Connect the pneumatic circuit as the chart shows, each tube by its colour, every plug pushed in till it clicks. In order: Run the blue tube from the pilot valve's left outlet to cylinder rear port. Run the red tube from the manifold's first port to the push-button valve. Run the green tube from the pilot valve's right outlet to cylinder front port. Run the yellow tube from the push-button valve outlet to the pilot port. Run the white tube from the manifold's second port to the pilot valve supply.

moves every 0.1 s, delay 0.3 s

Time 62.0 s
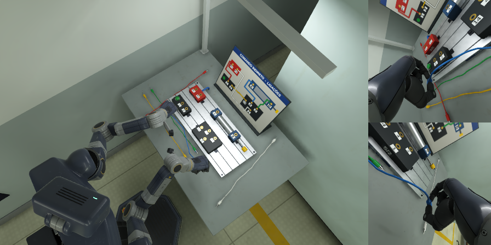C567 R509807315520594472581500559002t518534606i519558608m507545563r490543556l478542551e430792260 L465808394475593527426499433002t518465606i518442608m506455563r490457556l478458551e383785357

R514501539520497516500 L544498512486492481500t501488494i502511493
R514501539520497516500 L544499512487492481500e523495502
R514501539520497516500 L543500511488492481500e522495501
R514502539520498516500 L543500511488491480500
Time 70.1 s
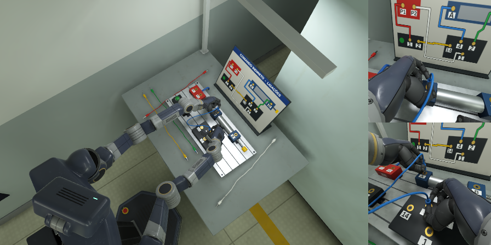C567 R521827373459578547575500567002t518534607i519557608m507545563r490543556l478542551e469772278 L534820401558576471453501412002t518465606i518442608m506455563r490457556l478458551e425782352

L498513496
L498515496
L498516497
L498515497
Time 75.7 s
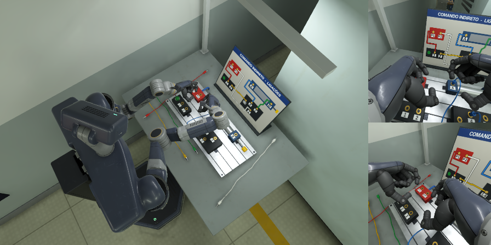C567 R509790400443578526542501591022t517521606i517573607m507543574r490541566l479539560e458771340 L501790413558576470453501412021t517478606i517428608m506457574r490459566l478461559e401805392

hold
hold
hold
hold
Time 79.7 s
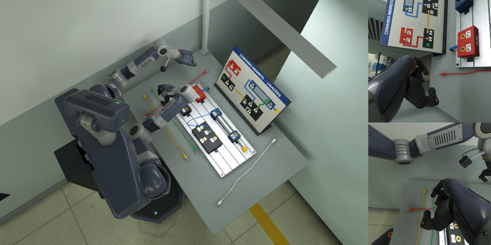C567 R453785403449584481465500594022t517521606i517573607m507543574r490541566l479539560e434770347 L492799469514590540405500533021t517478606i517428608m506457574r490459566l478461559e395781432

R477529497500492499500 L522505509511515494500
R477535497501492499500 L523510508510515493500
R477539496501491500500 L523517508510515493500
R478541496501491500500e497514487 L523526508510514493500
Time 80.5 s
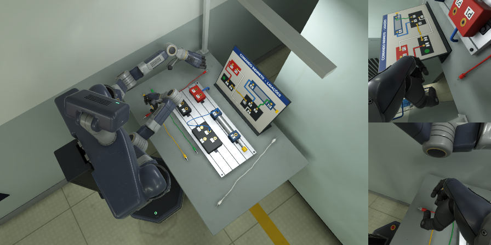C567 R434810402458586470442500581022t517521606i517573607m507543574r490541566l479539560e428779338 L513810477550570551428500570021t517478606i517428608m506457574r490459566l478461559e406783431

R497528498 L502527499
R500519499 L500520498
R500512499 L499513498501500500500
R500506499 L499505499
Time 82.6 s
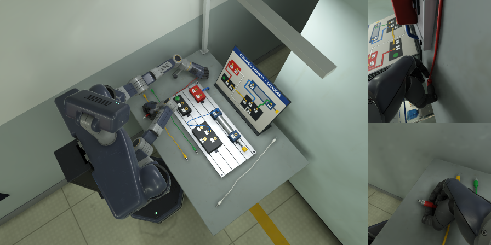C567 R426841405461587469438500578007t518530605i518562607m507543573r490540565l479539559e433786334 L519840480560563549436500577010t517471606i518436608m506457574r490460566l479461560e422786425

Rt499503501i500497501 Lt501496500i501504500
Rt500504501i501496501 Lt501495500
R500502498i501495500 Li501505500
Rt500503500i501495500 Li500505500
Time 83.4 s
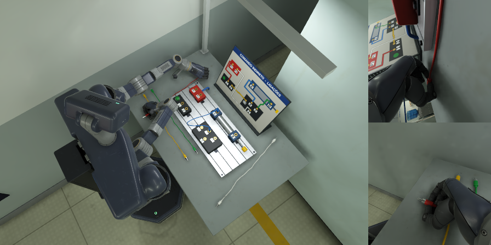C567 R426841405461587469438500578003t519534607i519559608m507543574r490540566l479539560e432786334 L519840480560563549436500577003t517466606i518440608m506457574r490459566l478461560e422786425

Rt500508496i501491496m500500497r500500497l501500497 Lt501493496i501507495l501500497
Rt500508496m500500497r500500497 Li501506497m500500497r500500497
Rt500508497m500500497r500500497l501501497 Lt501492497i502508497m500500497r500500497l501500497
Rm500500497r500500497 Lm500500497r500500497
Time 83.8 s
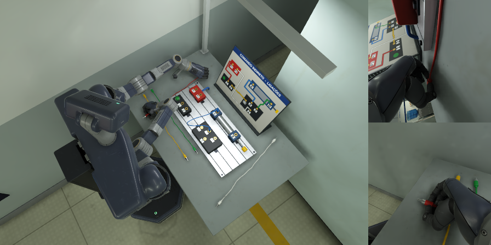C567 R426841405461587469438499578001t518534606i519557607m507543572r490540564l479539558e432787334 L519840480560563549436500577002t518466605i518442607m507457572r490459565l479461559e422786425

Rm500500497r500500497l500500498 Lm500500497r500500497l500500498
Rm500500497r500500497l500500498 Li501509496m500500497r500500497l500500498
hold
Rt501508496i502492496m500500497r500501498l500501498 Lt501492496m500500497r500499497l500499498
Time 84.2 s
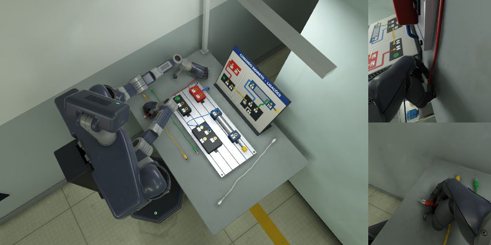C567 R426841405461587469438499578001t518534606i519557607m507543568r490540560l479540555e432787334 L519840480560563549436500577001t518466606i520442608m507457569r490460561l479461555e422786425

hold
hold
Rm500501499r499501499l500501499 Lm500499498r499499499l500499499
hold
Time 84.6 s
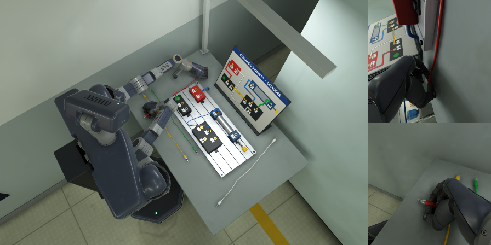C567 R426841405460587469438500578001t518535605i519557607m507544565r491541558l479541552e433786334 L519840480560563549436500577001t518466606i519442608m507457565r490459558l479460553e422786425

hold
Rt500508497r500501499 Lm500499500r500499499l500499499
hold
hold
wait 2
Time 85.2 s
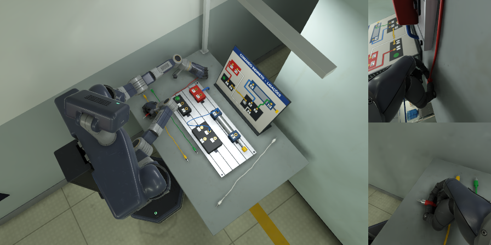C567 R426841405460586469438500578001t518535605i520557608m507544563r490542556l478542551e433786334 L519840480560563549436500577002t518466606i519442608m507455563r490458556l478459551e422786425

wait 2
R500495499 L499495499
R501488499t501511495i501488494 L499488498t501489495i501511494
R501476500t502510495i501490495e494492504 L499475498t501490495i501510494r500499500
R500466499t501507497i500493497m500501499e492489505 L498465497t501493497i501507496m500500499e484497507
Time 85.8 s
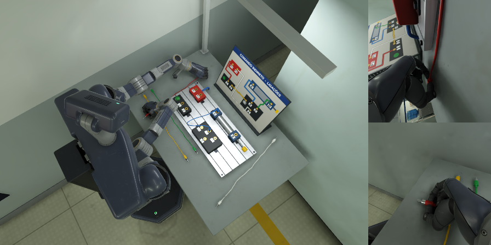C567 R426841405461586469438500578001t518535606i520557608m507544563r490542556l478542551e433786334 L519840480560563549436500577002t518466606i519442608m507455563r490457556l478458551e422786425

R501458499501499499500t501505498i500494497e492487506 L497457497500499501500t501495497i501505497e484493510
R504454500502499498500t501506497 L498453496498498502500e487490511
R508452502504498495500t501508496i501492496 L499452493495496505500e491485513
R513453503506496492500t501509495i501491495 L498452490492493508500e494479516
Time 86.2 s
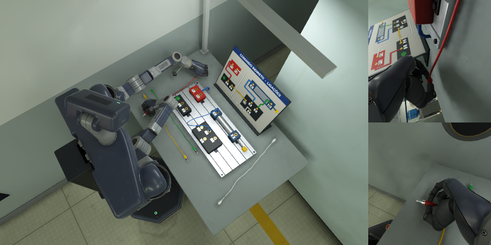C567 R427832405460587469438500578001t517534606i520556608m507545563r490542556l478542551e430784335 L519831480560563549436500577002t518466606i518442608m507455563r490457556l478458551e417786426

R517456503509494490500t501510495i501490494 L497456489489491510500e498475517
R519461504511494489500t502512494i502489494 L496462487487490512500
R520470505512494488500t502513493i503488493 L495473487486489512500
R520480505512494488500 L496482487485489511500
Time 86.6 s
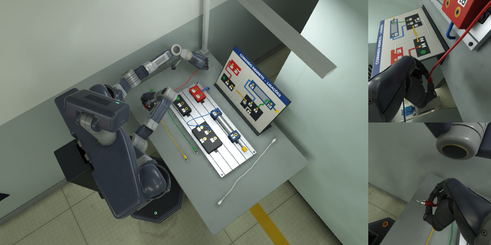C567 R430812406468591473435500576002t517534606i519556608m507545562r490542556l478542551e427778338 L518811478552570549432500573002t518466606i518442608m507455562r490457556l478458551e412780432

R521490504512494489500t502509495i501492495 L496491487484489511500
R521497504512494489500t501505497i501495497 L496496487484489510500
R520499504513494489500 L496498488484489509500
R520500504513494490500 L496498488484489509500
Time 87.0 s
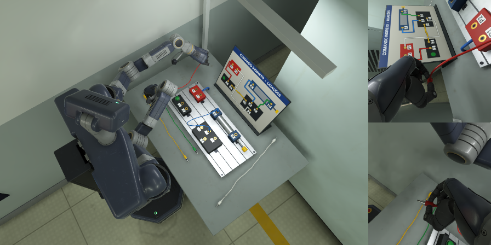C567 R440799409488598488429500570001t517534606i518556608m507545562r490542556l478542551e428776340 L515799473531587539421500561002t518466606i518443608m507455562r490457556l478458551e414770438

R521500504513494490500i501494497e506508497 L495498488484490508500
R521500504514494490500e505509496 L495498488484490507500
R520500503514494491500 L494499488483489507500
R521501503514494491500 L494499488483489506500
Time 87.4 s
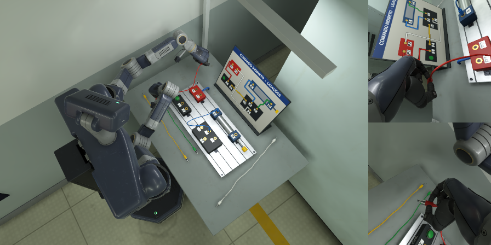C567 R450799412505600506423500563002t517534606i519557608m507545562r490542556l478542551e431780339 L512799467511597521412500547002t518466606i518443608m507455562r490457556l478458551e418765439

R521500504514494491500 L495499489483489505500e504495501
R521501504515494491500 L494500489482490505500
R521501504515494492500 L493500489482490504500
R521501504515494492500 L494500488482489503500
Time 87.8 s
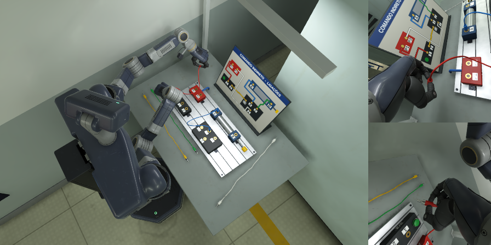C567 R460799415518595527417500556002t517534606i519557608m507545562r490542556l478542551e434785336 L509799462499600496405500532002t519466606i518443608m507455562r490457556l478458551e421764439

R522501504515494492500 L493501489482489503500
R522502503515494493500e509510493 L493503489482490502500
R521505504515494494500e509509493 L492509488482490501500
R520509504514494494500e510510491 L493516489484490500500
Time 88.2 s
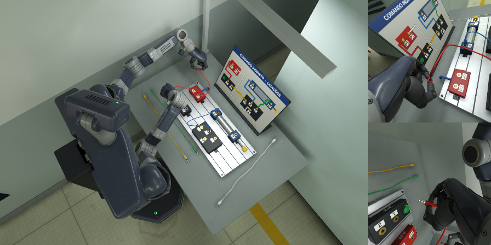C567 R470799418526584548412500548002t517534606i519557608m507545562r490542556l478542551e438790333 L506799457494595469401500517002t519466606i518442608m507455562r490457556l478458551e420764438

R516515502512495495500e509511490 L494523491487492500500
R511520501508497497500 L496527493491495500500t499495498
R506523500504499499500 L498527496495497500500
R502523499502500500500 L499525497
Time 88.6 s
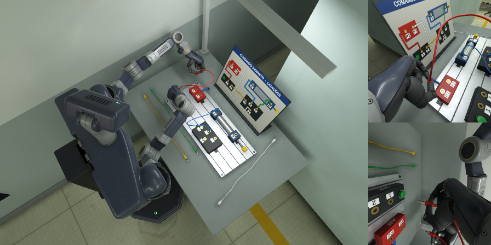C567 R479801421529568567408500540002t517534606i519557608m507545562r490542556l478542551e442795329 L504802451499583445400500502002t519466606i518442608m507455562r490457556l478458551e417771436

R499518498 L500519498
R498512498t499505498 L500513498
R499506498 L499506499
hold
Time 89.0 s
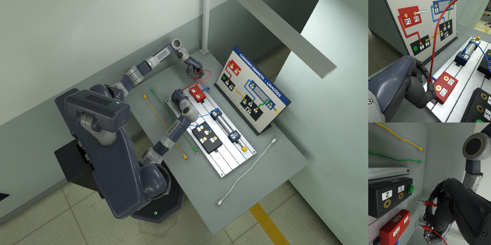C567 R483810421530562573407500538002t517534606i519557608m507545562r490542556l478542551e444799324 L503814450502578437400499496002t518466606i518442608m507455562r490457556l478458551e417777433

R500499499
hold
hold
hold
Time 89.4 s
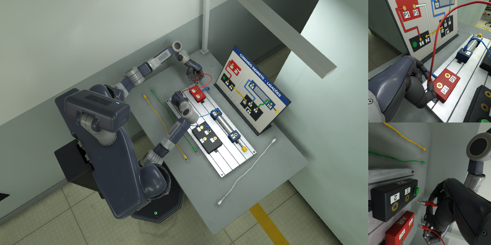C567 R482813421530562573407500538002t516534606i519557608m507545562r490542556l478542551e444800322 L503818450501578437400499496002t518466606i518442608m507455562r490457556l478458551e418777432

hold
hold
hold
hold
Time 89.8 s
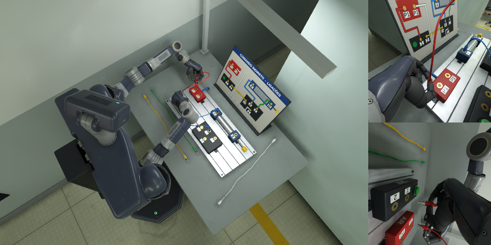C567 R483813421530562573407500538002t515534606i519557608m507545562r490542556l478542551e444800322 L503818450501578438400499496002t518466606i518442608m507455562r490457556l478458551e418777432

R499501497505500502500 L501499489500500499500
R499504495510500504500 L502500480499500498500
R500507494512500505500e499507484 L501501478498500498500
R500509495511500504500e499506487 L501501481
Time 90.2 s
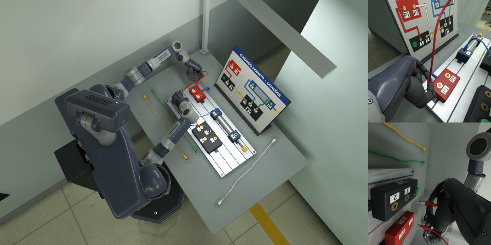C567 R483813421530562573407500538002t515534606i519557608m507545562r490542556l478542551e444800322 L503818450501578438400499496002t518466606i518442608m507455562r490457556l478458551e418777432

R500510497506501502500 L500502488
R500510499502501501500 L500503495499500500500
R499508499 L500504499
R500507499 L500505499
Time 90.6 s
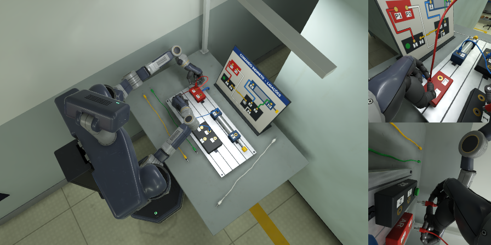C567 R482816420526551582408489537002t515534606i519557608m507545562r490542556l478542551e444803316 L503818442503577436400501497002t518466606i518442608m507455562r490457556l478458551e414783429

R500505498 L500504498e500498501
R500504498 L499504498
R499504498 L499504499
R499504499 L500505499
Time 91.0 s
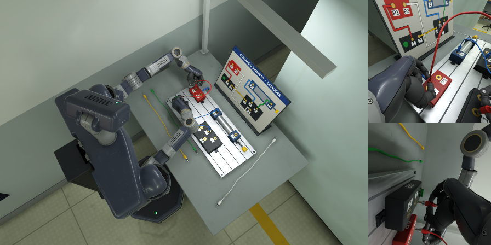C567 R482820420527550582408487537002t515534606i519557608m507545562r490542556l478542551e444804314 L503820441503576435400501497002t518466606i518442608m507455562r490457556l478458551e414784429

R500504499
Rt502507496i501493496 Lt500494497i501506497
Rt504508496i502491496 L499501498t500493496i501507496
Rt504510495i502490495 Lt501491496i502509495
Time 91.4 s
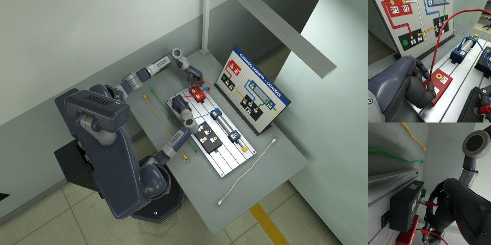C567 R482821420527550583408487537002t515534606i519557608m507545562r490542556l478542551e444805313 L503822441503576435400501496002t518466606i518442608m507455562r490457556l478458551e414783429

Rt504511495i502489494 Lt501490496i502510495
Rt504515493i503486492m500500501 Lt501487493i503513493m500500501
Rt505520488i504481487 Lt502480488i504518488
R500503499t505521487 L499502499t502479487i504519487
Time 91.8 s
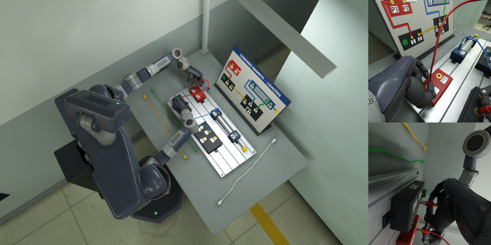C567 R482822420527550583408487537002t515534606i519556608m507545562r490542556l478542551e444805313 L503822441503576436400501496002t518466606i518442608m507455562r490457556l478458551e414783429

Rt505522487i505480486 Li504520487
R500504499 L499503499
R500505499 L499506498
R500508499 L499508497
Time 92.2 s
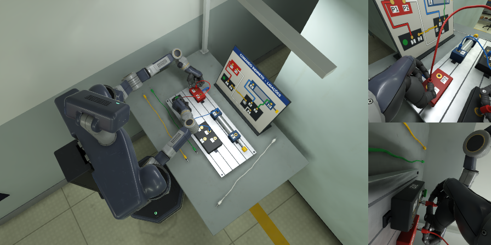C567 R482822420527550583408487537001t515535606i519556608m507545563r490542556l478542551e444805313 L503823441503576436400501496002t518466606i518442608m507455563r490457556l478458551e414783429

R500510498 L499509497
R500512498 L499511497
R500513499 L499512497
R501513499 L499512498
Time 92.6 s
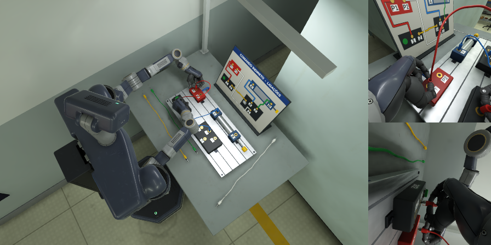C567 R482823420527549583408487538001t515535606i518556608m507545563r490542556l478542551e445805313 L503824441504576436400502496002t518466606i519443608m507455563r490457556l478458551e415784429

R500511498 L499512497
R500511498
R500507498 L499505497
R500504498 L500501497
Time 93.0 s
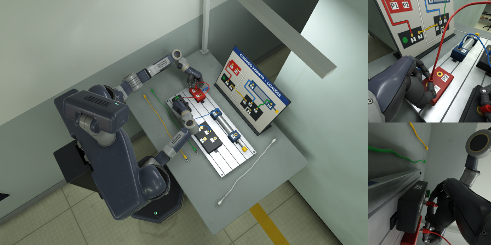C567 R482824420527549583408487538001t514535606i518556608m507545563r490542556l478542551e445805313 L503825441504576436400502496002t518466606i519443608m507455563r490457556l478458551e415784428

R500503499 L500500497
hold
hold
hold
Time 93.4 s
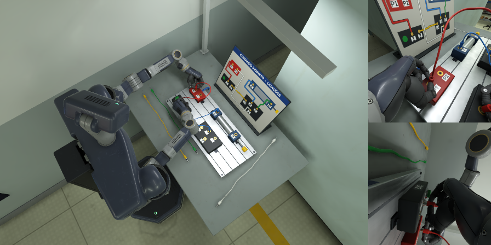C567 R482825420527550583408487537000t513536606i518556608m507545563r490542556l478542551e445805313 L503826441504576436400501496002t518465606i519443608m507455563r490457556l478458551e415784428

hold
hold
hold
L499502497t502479487i504520485
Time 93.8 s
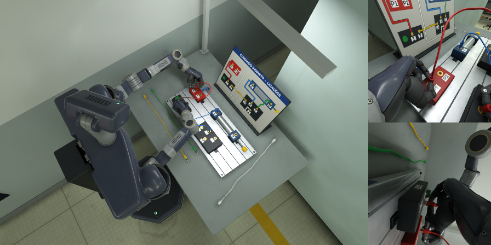C567 R482825420527550582408487537000t513535606i518556608m507545563r490542556l478542551e445805313 L503826441503576436400501496002t518465606i519443608m507455563r490457556l478458551e415784428

R500503498 L499505498
L499507498
L499509498
L498510498
L497509498
L496507498
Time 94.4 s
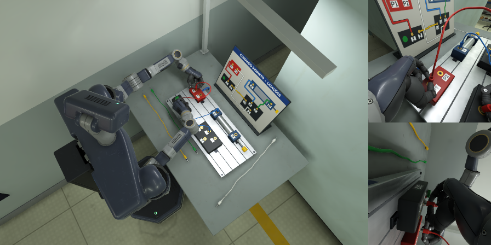C567 R482825420527550583408487538000t513536606i518556608m507545563r490542556l478542551e445805313 L503826441504576435400502496002t518465606i519443608m507455563r490457556l478458551e415784428

L496507497
L496508495
L498508494
L499509494
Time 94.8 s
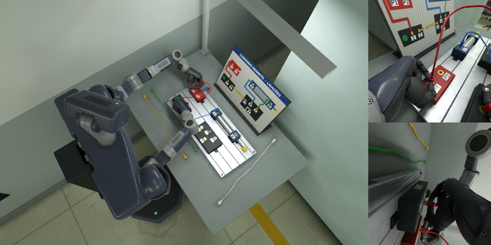C567 R483825420527550583408487537000t513536606i518556608m507545563r490542556l478542551e445805313 L503827442504576435400502496002t518465606i519443608m507455563r490457556l478458551e415784428

L501509495
L502509496
L501509497
L501509499
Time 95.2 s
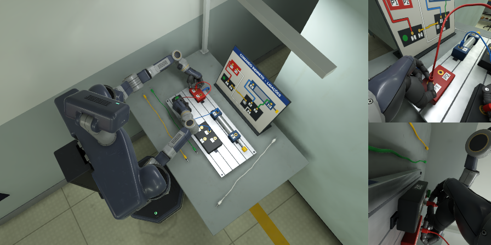C567 R482825420527550583408487538000t514536606i518556608m507545563r490542556l478542551e445805313 L503827442504576435400502496002t518465606i519442607m507455563r490457556l478458551e415784428

L499508499
L498508499
L496508498
L496508497
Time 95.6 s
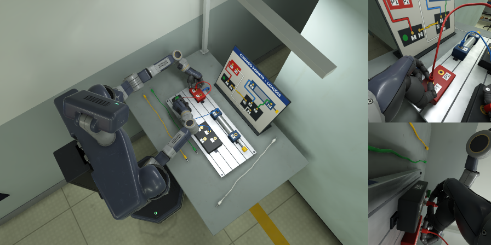C567 R482825420527550583408487538000t513536606i518556608m507545563r490542556l478542551e445805313 L503827442504576435400502496002t519466606i519443607m507455563r490457556l478458551e417784428

L497509495
L499508495
L500505495
L500503496
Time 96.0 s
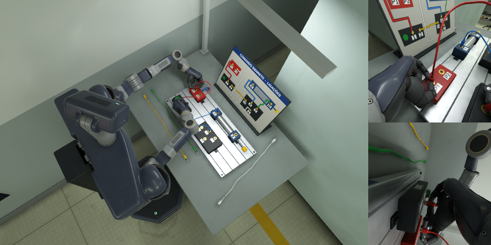C567 R483825420527550583408487537000t514536606i518556608m507545563r490542556l478542551e445805313 L503828442504576435400502496001t519465606i519443607m507455563r490457556l478458551e416784428

hold
hold
R499502499t504514492i503486491 L499501497t501486492i503513492
R499500499t501504498i501496498 L499499498t500497499i501504499
Rt500499500i500501500 Lt500501500i500499500
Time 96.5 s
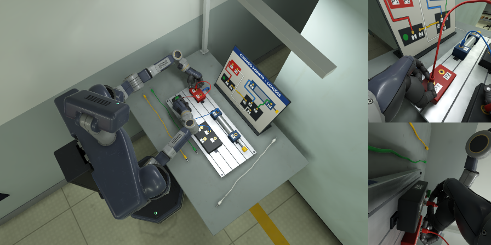C567 R482825420527550583408487537000t514536606i518556608m507545563r490542556l478542551e445805313 L503828442504576435400502496001t519465606i519443607m507455563r490457556l478458551e416784428

Rt500498500i500502500 L499498498t500503501i500497500
R499500499t500496501i499503500 Lt500504500i499496500
R499498498t500495501i499506500m500500501r500500501l500500501 L500498499t500506500i499494500m500500501r500501501l500500501
R498493495t501486500i498515499m500499505r500500503l501498503e497499500 L500495503t499511501i499488500m500501505r500502503l500502504
R497487490t502490499i498512499m500498507r500499503l501497504 L499489508i499489500m500500506r500503504l500501503
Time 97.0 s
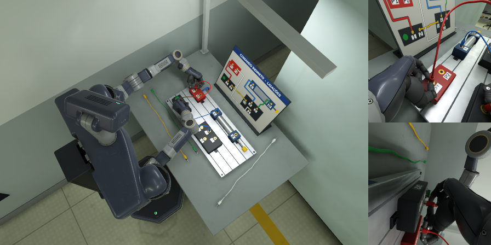C567 R482824420527550582408487538003t513534606i518558608m507545563r490542556l478542551e445805313 L503827442503576435400501496003t519466606i519442607m507455563r490457556l478458551e416784428

R495477485t502495499m500499508r500498507l501497504 L498479512t498505500i499493500m500500506r500501506l501502505
R494468482t502500500i500501500 L498469514m500500505r500501504l500500503
R494461485500499500500m499500503r500500504l500500502 L498461509m500501504l500500503
R494458489m499500502r500500502l500500502e495495509 L497456501500501500500m500501503r500500502l500500502
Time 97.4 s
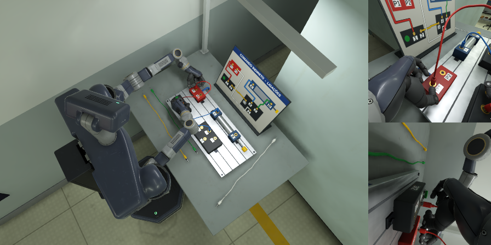C567 R482822419527550582408487537021t514522606i517571608m507544568r490542559l479540554e444805312 L503825444503576435400501497019t518477607i517430608m507456567r490459559l478460554e417783429

R490458490500497500500m500500501r500500502e494493513 L490452485500503500500r500500502
R482460488500494500500l500500502e496494512 L482449469500506500500r500500502l501500501e478501503
R475466483500491500500e497497507 L473450454500509500500r500500502l501500501e474505500
R470475480500489500500l500501501e497499500 L468452443500511500500e476508497
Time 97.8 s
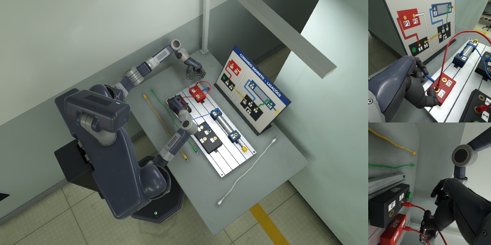C567 R479806413526550583408487537021t516522606i517572608m506544573r490541564l479538557e443805310 L502809448503576436400501497021t517478607i517428608m507456573r490460563l478460558e416777433

R467486479500488500500e498502493 L465457438499512500500l500501501e480509495
R467495479500488501500e500505487 L465462437499512500500e485509494
R467499480500488501500e501506484 L465472438499513501500e488510492
R468500480501488500500e501506485 L466481439499513501500e490512491
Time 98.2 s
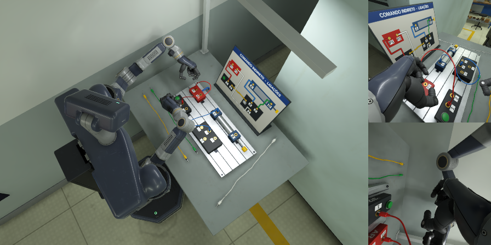C567 R468791407516550585404488525021t516522606i517572608m506544574r490540566l478539559e441804312 L491788431496577437400502509021t516478607i517428608m507456574r490460566l479460559e405779433

R471500482500489500500e502505486 L469490445499511500500e489512490
R475500485500491500500e502504489 L473496453499509500500e485506494
R483500490500494500500 L482499469499507500500e488501498
R492500494 L491500483e495501498
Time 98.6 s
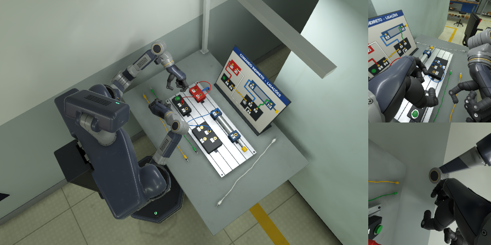C567 R453790399500550587401487508021t516522606i517572608m506544574r490540566l478539559e442807305 L475776406484577439403501526021t517478607i517428608m507456574r490460566l478461560e399784430

R498500497 Le499501499
L500500497
hold
R499499499
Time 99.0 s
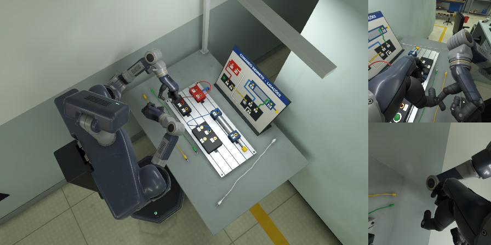C567 R445790395493550586401488499021t516522606i517572608m506544574r490540566l478539559e442808302 L466775392479577440406501535021t517478607i517428608m507456574r490460566l478461560e394786428

hold
hold
L500500498
hold
